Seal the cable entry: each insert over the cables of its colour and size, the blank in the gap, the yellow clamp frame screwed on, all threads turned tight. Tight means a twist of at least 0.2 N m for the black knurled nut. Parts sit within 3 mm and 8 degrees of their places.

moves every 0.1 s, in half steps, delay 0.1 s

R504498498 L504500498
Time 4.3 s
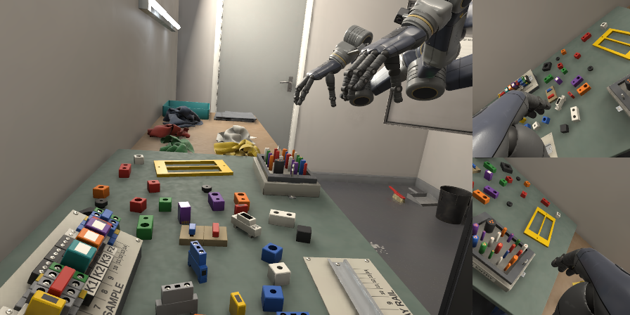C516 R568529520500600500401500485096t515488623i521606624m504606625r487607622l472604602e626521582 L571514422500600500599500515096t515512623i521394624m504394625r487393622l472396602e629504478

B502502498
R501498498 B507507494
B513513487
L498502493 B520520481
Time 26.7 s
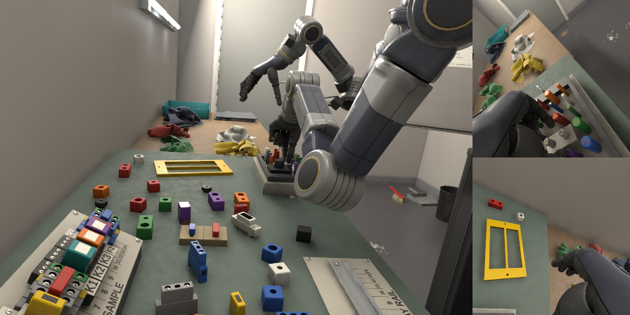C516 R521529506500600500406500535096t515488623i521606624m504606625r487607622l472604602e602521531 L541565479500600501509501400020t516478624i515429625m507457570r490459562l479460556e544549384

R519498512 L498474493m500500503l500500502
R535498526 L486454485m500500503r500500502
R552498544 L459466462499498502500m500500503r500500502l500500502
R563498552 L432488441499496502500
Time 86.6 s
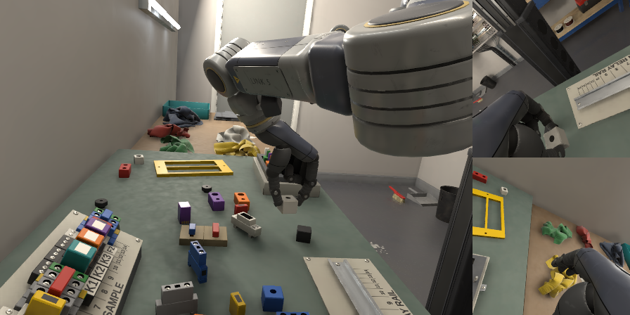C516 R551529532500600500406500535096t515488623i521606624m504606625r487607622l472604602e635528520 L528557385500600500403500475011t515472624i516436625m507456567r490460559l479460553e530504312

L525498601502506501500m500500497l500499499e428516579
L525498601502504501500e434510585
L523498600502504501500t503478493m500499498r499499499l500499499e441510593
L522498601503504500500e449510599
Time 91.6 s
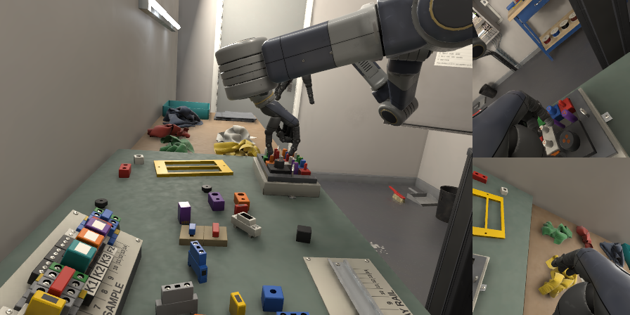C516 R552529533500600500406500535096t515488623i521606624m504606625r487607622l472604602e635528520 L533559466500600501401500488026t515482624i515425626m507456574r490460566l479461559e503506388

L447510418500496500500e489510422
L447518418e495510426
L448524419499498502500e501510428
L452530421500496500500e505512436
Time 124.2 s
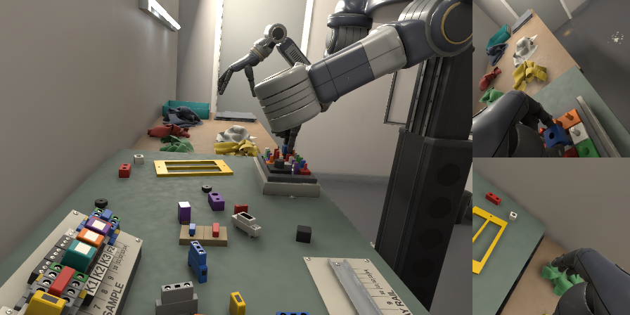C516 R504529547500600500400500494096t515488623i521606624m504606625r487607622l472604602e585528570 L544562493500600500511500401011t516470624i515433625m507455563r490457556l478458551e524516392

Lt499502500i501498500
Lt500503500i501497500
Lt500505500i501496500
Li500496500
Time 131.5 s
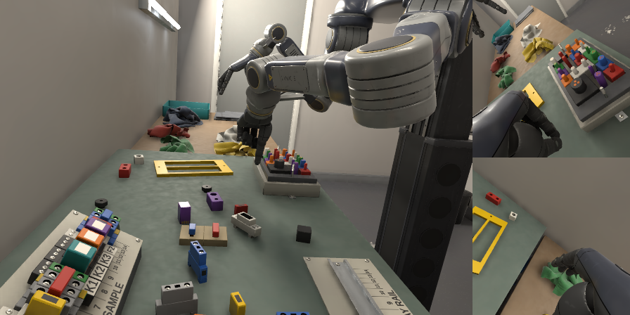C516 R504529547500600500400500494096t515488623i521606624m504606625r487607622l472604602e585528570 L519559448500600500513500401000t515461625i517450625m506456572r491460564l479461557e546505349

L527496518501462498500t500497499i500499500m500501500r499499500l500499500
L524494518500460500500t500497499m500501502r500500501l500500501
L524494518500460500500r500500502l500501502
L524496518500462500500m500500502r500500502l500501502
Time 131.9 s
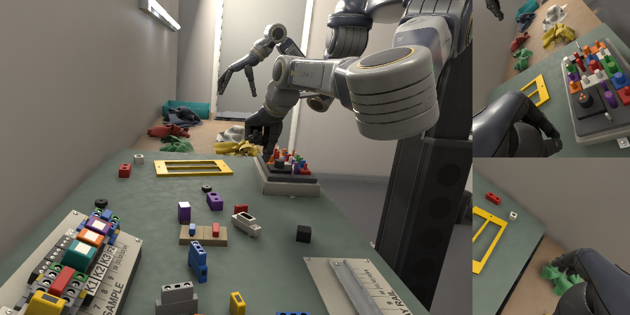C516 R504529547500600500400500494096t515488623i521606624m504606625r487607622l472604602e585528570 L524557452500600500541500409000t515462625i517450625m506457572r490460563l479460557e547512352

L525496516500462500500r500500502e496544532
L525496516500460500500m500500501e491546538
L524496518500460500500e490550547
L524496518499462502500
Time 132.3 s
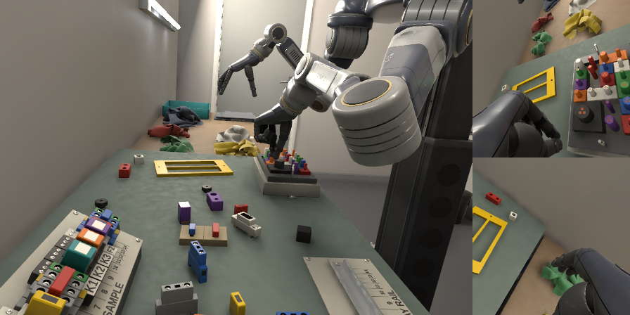C516 R504529547500600500400500494096t515488623i521606624m504606625r487607622l472604602e585528570 L529557456501600500563500422000t515462625i517450625m506457573r490460565l478461559e547519357

L524496518499462502500
L525498516500462500500
L525498516500462500500
L527498518500462500500
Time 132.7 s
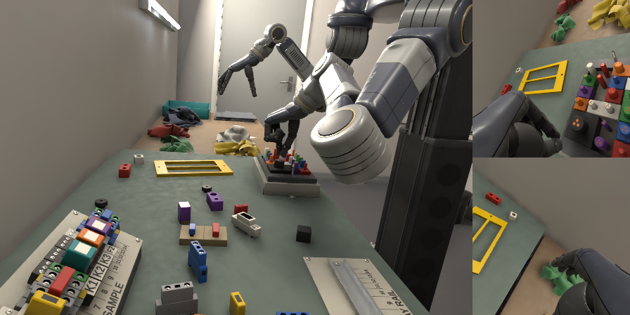C516 R504529547500600500400500494096t515488623i521606624m504606625r487607622l472604602e585528570 L535556460500600500585500447000t515462625i517450625m506457573r490460566l479461559e544533375

L526500519499460502500i500498500
L522500517499462502500
L517500510500474500500
L514500505500484500500e496506532
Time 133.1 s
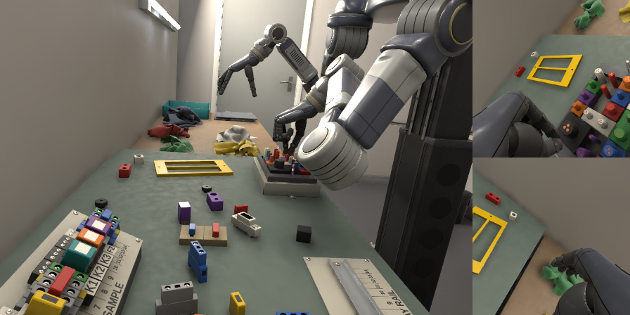C516 R504529547500600500400500494096t515488623i521606624m504606625r487607622l472604602e585528570 L539556464500600500595500470000t515462625i517450625m506457573r490460566l479461559e545539388

L510500503500488500500e469482524
L508500503500488500500e439456524
L510500507500490500500t500497499e403412533
L511500506500488500500e384370548
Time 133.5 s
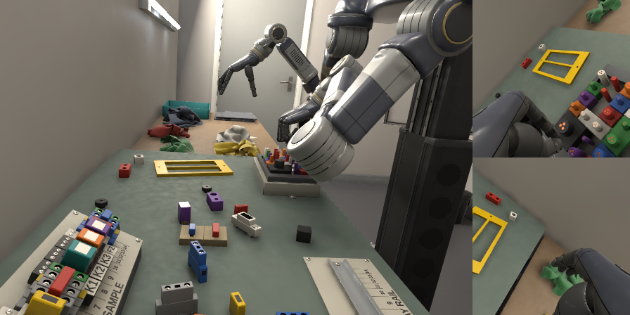C516 R504529547500600500400500494096t515488623i521606624m504606625r487607622l472604602e585528570 L541556466500600500598500482000t515462625i517450625m506457573r490460566l479461559e532530397

L512500504498478499500e407374568
L515500506498468499500t500496499e438392586
L517502510500470500500i500499500e466420582
L519504512500478500500e485450564
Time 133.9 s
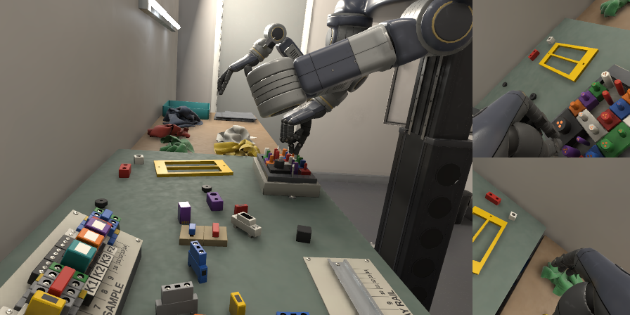C516 R504529547500600500400500494096t515488623i521606624m504606625r487607622l472604602e585528570 L543557467500600500600500496000t515462625i517450625m506457574r490460566l479461559e519510409

L515504506501488498500e498478536
L506502502t500497499i500498500e500490513
Le500498500
L501500498500500500500
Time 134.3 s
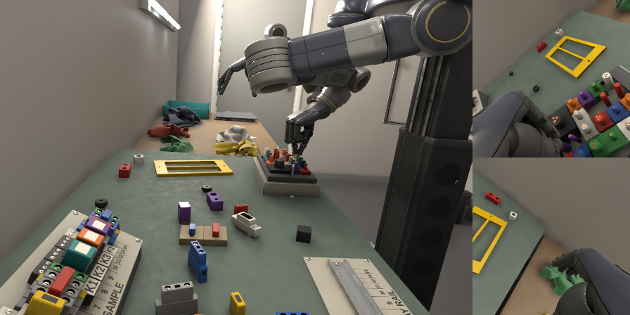C516 R504529548500600500400500494096t515488623i521606624m504606625r487607622l472604602e585528570 L546557469500600500600500507000t515462625i517450625m506457574r490460566l479461559e517504419

Lt500496499
Li500499500
hold
hold
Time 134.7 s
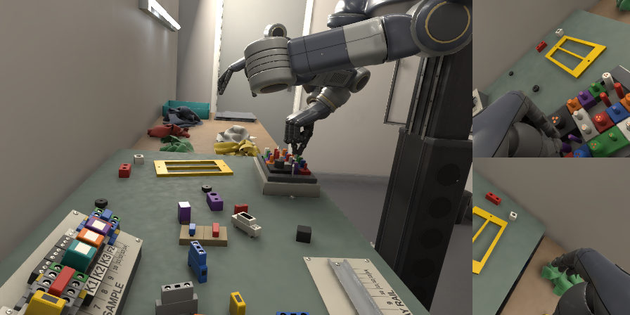C516 R504529548500600500400500494096t515488623i521606624m504606625r487607622l472604602e585528570 L546557469500600500600500507000t515462625i517450625m506457574r490460566l479461559e517504419

Li500498500
Lt500497499
hold
hold
Lt500496499
Li500499500
hold
Li500498500r500500499
hold
Lt500497499
hold
hold
Lt500496499
hold
hold
hold
Lt500497499
hold
hold
Lt500496499
hold
Lm500500499
hold
Lt500497499
hold
hold
Lt500496499
hold
hold
hold
Lt500497499
hold
hold
hold
Lt500496499i500499500
Ll500499499
hold
Li500498500
hold
hold
Lt500497499
hold
hold
Lt500496499
hold
hold
hold
hold
Lt500497499
hold
hold
hold
Lt500496499
hold
Lr500500499
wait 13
Lt500497498
Li500498500
Li500498500
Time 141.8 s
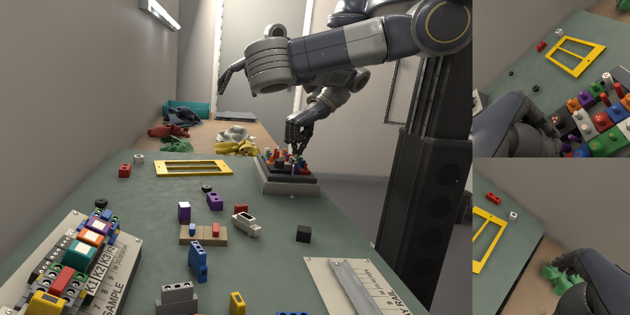C516 R504529547500600500400500494096t515488623i521606624m504606625r487607622l472604602e585528570 L546557469500600500600500507000t514462625i518451625m506457573r490460564l478460558e517504419

Lt500495498i500500499m500500498l501500499
L494500491500498500500t500496499i500498500r500499499e494488491
L475502476500496500500t500505500i499489502m500499500r500499500l501500500e488474466
L454502461500494500500t500517501i498476502m500500502r500500502l500500501e488472436
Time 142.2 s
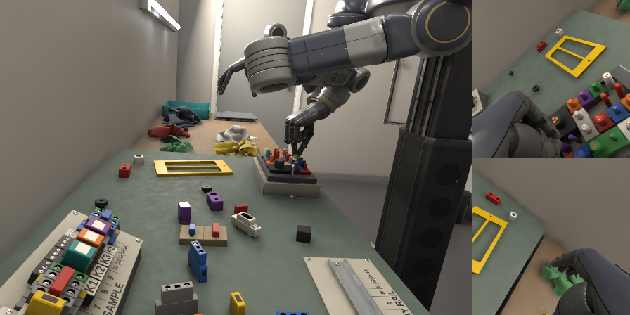C516 R504529548500600500400500494096t515488623i521606624m504606625r487607622l472604602e585528570 L544558468500600500600500508000t514462624i518451625m506457571r490459563l479460557e516501416

L440506447500492500500t500522500i497469501m500500503l500500502e488470409
L430508440500492500500i498479499e497468398
L425510436500492500500t500509499r500500501l500501501e506468395
L427514438500490500500t501502500i500499499e513470400
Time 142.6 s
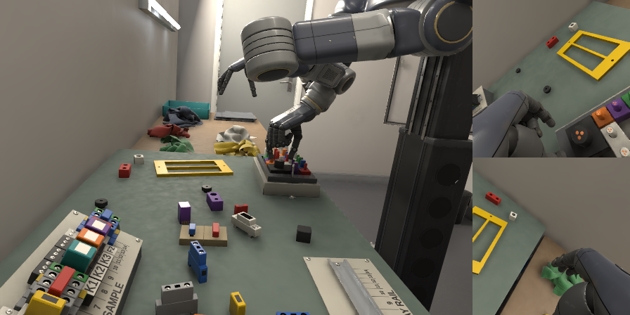C516 R504529547500600500400500494096t515488623i521606624m504606625r487607622l472604602e585528570 L532559459500600500599500513026t514481624i516424627m506457574r490460565l479460559e515496400

L426518439502490501500e521472408
L426520439500490503500i500501500e524474418
L427522438499490502500t500499500i500501500e526478429
L427522440500490500500e527482438
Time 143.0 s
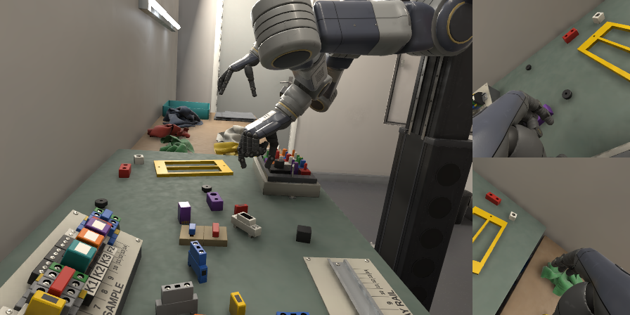C516 R504529547500600500400500494096t515488623i521606624m504606625r487607622l472604602e585528570 L513564444500600500598500521029t515484624i515423626m506457574r490460566l479461559e520489376

L427522440500490500500t500499500e527486448
L434520445500492500500t500499500i499501499e523486460
L446516455502494501500
L464512468500496503500t500499500i500501500
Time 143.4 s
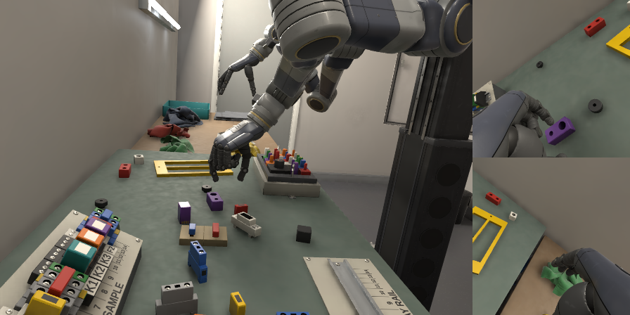C516 R504529547500600500400500494096t515488623i521606624m504606625r487607622l472604602e585528570 L498569432501600500596499527027t515483624i515424625m506457574r490460566l479461559e525486366

L485504484
L498500496
hold
hold
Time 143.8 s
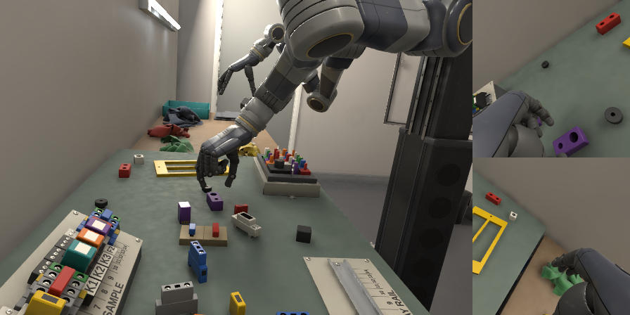C516 R504529547500600500400500494096t515488623i521606624m504606625r487607622l472604602e585528570 L494570429500600500596500528026t515482624i515425626m506457574r490460566l479461559e526486365

hold
L503514502500498500500t500498500i500503500
L502528504
L502532504t501491499i501510498m500500498r500500498l500499499
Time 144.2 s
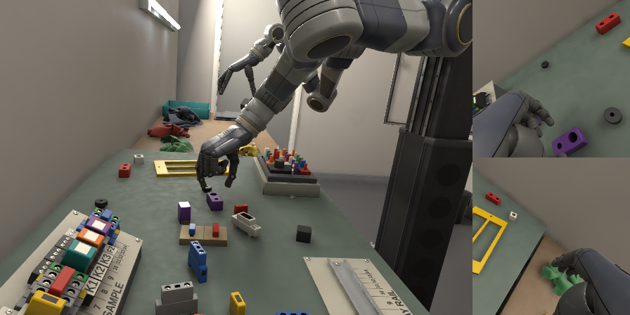C516 R504529547500600500400500494096t515488623i521606624m504606625r487607622l472604602e585528570 L494572429500600500596500529025t515481624i515426626m506457574r490460566l479461559e525489366

L502526501t500499500i500503499m499500500r499500500l501500500
L503516500t501491499i501509498m500500499r500500499l500500499e512538494
Lt499502501i499496501m500500501r500500501l500500501e530560477
Le542576474
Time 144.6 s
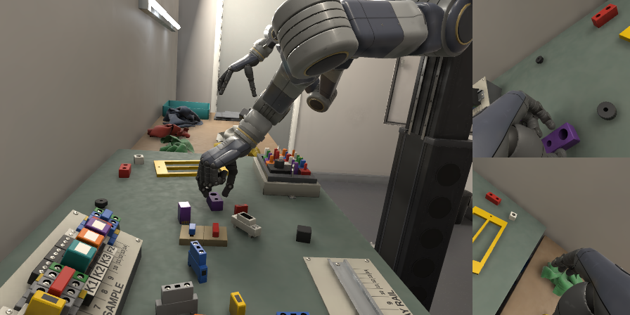C516 R504529547500600500400500494096t515488623i521606624m504606625r487607622l472604602e585528570 L494577430500600500596500529017t516477624i516432624m506457573r490460565l479461559e526494366

Le547580480
Le550580487
Le551578496
Le552578504
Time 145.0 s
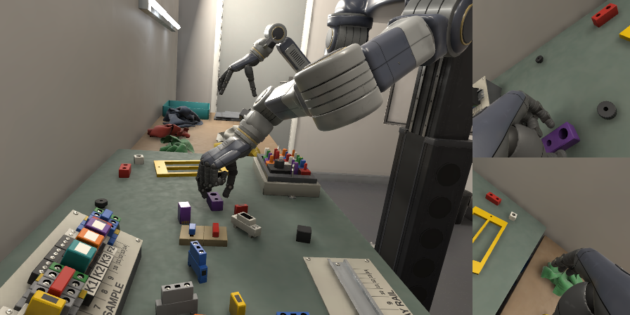C516 R504529547500600500400500494096t515488623i521606624m504606625r487607622l472604602e585528570 L494577430500600500596500529021t515478625i515429625m506457574r490460566l478461560e536511362

Le554574511
Le555572516
Le555568524
Le556566532
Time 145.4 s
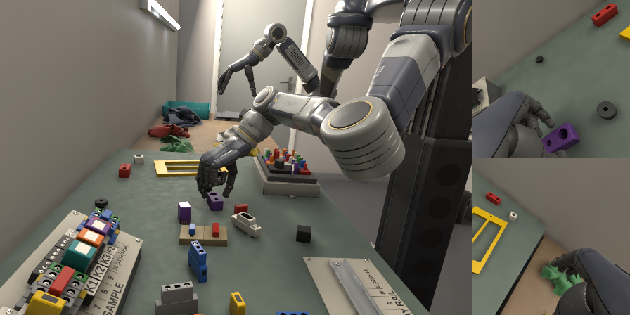C516 R504529547500600500400500494096t515488623i521606624m504606625r487607622l472604602e585528570 L494577430500600500596500529021t515478625i515428625m506457574r490460566l478461560e548527364

Le557560538
L501500498e555556544
Le554552548
Lt500494500i500504500e548546549
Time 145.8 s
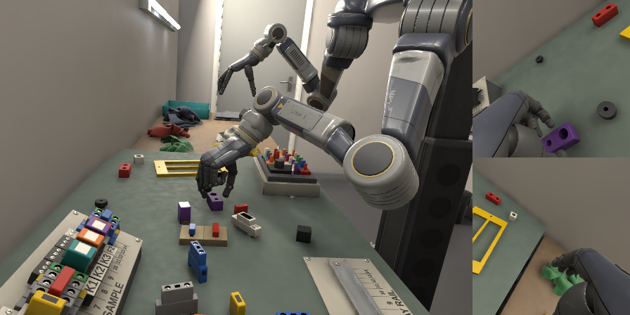C516 R504529547500600500400500494096t515488623i521606624m504606625r487607622l472604602e585528570 L494577430500600500596500529021t515478625i515428625m506457574r490460566l478461560e563543374

L501510498t500493500i500505500
L503520500i500505500
L501516498t500495500i500505500
Lt500499500i500501500
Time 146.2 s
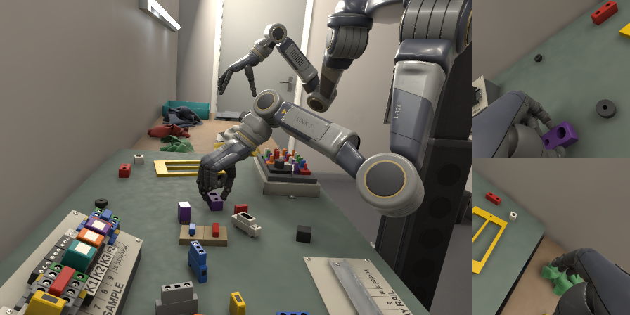C516 R504529547500600500400500494096t515488623i521606624m504606625r487607622l472604602e585528570 L494579430500600500596500529013t515473625i515432626m506457574r490460566l478461560e568547378

Lt501491498i501508498m500500499r500500499l501500499
L503494500t501484495i502516495m500500497r500500497l501500497
L503468500t502478493i503521493
L504442501500502500500m500500497r500500497
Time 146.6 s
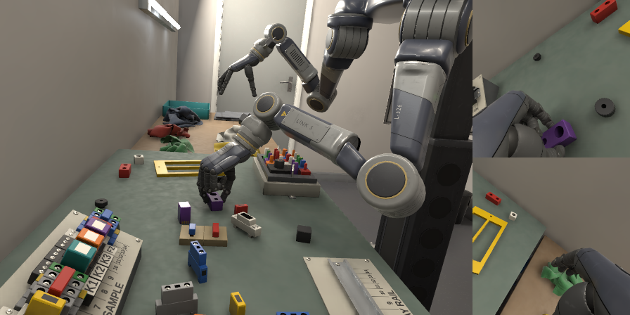C516 R504529547500600500400500494096t515488623i521606624m504606625r487607622l472604602e585528570 L494579430500600500596500529011t515471625i515434625m506457573r490460565l479461559e568547378

L512440507500512500500t502479493i503522493m500500497r500500497l500500498
L519452512500522500500m500500497l501500498
L520468510500530500500m500500497r500500497l501499498
L517482510500536500500m500500497r500500497l500499498
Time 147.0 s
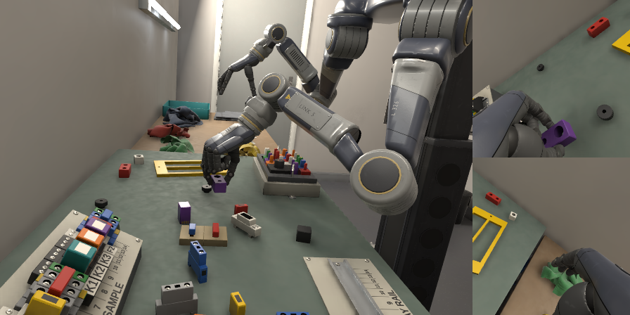C516 R504529547500600500400500494096t515488623i521606624m504606625r487607622l472604602e585528570 L496567432500600500598500518010t515470624i515434625m507457568r490460561l479461555e565545376

L517488510500538500500
L519490512501538498500m500500497r500499497l500500498e509486472
L520492513501538498500e507484470
L522492514500538500500m500499498l500499498e506484472
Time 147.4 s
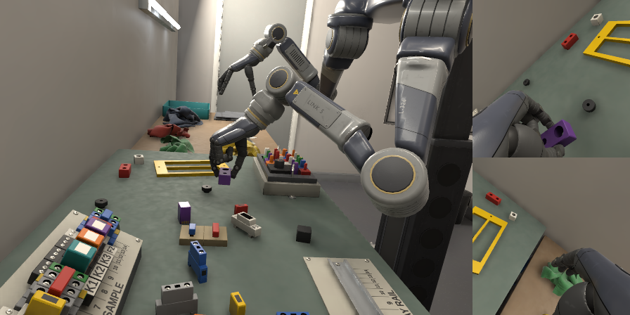C516 R504529547500600500400500494096t515488623i521606624m504606625r487607622l472604602e585528570 L500565434500600500599499489010t515470624i515434625m507457565r491459558l479460553e567542370

L522492514500538500500e505484474
L522492514500538500500m500499499r499499499e503484472
L522492514502538501500e500482473
L522492514502538501500
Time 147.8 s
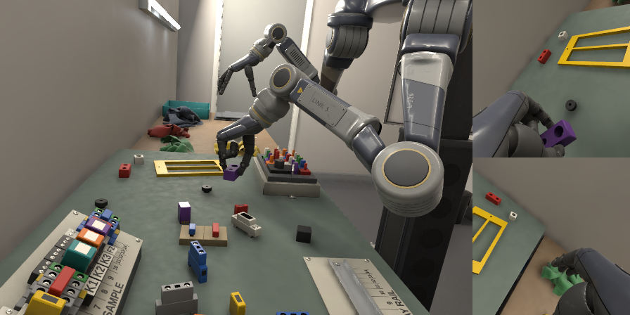C516 R504529547500600500400500494096t515488623i521606624m504606625r487607622l472604602e585528570 L504563438500600499592500461011t515470624i515434625m507456563r490459556l478459552e567539364

L522492514501538498500r500498499
L522492514501538498500
L522494514500538500500
L522494514500538500500
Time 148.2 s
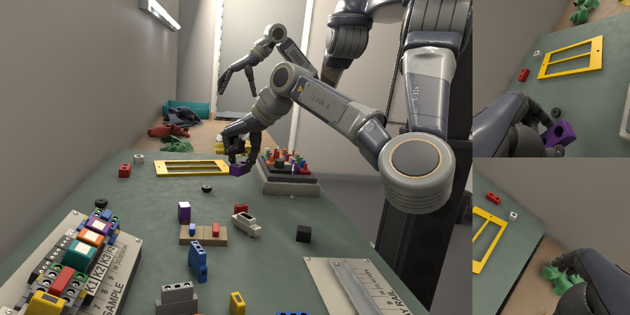C516 R504529547500600500400500494096t515488623i521606624m504606625r487607622l472604602e585528570 L509562441500600500577500436011t515470624i515434625m507455563r490457556l478459551e566534359

L521492516500538500500
L521492516500538500500
L522492514501538498500
L522492514501538498500
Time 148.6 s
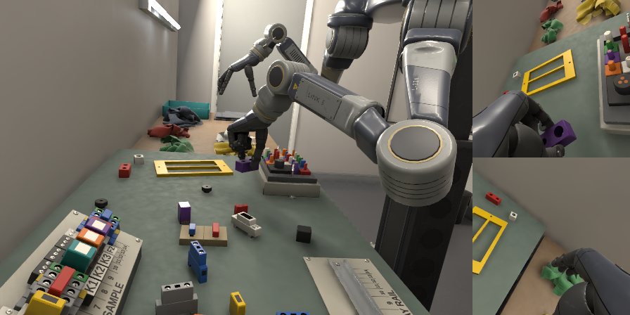C516 R504529547500600500400500494096t515488623i521606624m504606625r487607622l472604602e585528570 L513560445500600499555499417011t515470624i515434625m507455563r490457556l478459551e561529356

L522492514500538500500
L522494514502538501500e475476494
L522494514502538501500
L522494514500538500500
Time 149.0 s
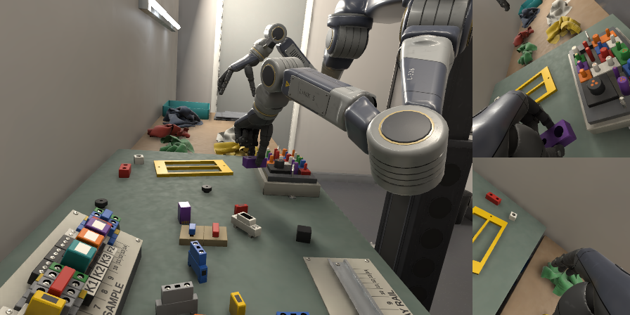C516 R504529547500600500400500494096t515488623i521606624m504606625r487607622l472604602e585528570 L518559448500600500529500404011t515470624i515434625m507455563r490457556l478459551e556524355

L522494514501538498500
L522494514501538498500
L522494514500538500500
L524496515500538500500
